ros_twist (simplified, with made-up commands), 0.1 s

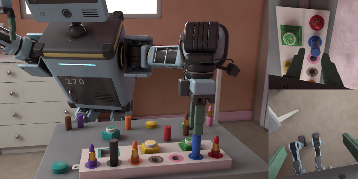R 455 -166 303, 0 0 -100, 0 -100 0, 110. L 627 498 105, 0 0 -100, 98 21 0, 32. Base. Camera 1234 485 346, -94 -22 -25, -22 98 -1

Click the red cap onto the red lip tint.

right_twist: {linear: {x: 0.000, y: 0.000, z: 0.000}, angular: {x: 0.00, y: 0.00, z: 0.00}}
right_gripper: {position: 0.110}
left_twist: {linear: {x: -0.173, y: -0.105, z: 0.001}, angular: {x: 0.00, y: -0.02, z: 0.89}}
left_gripper: {position: 0.032}
cmd_vel: {linear: {x: 0.000, y: 0.000}, angular: {z: 0.00}}
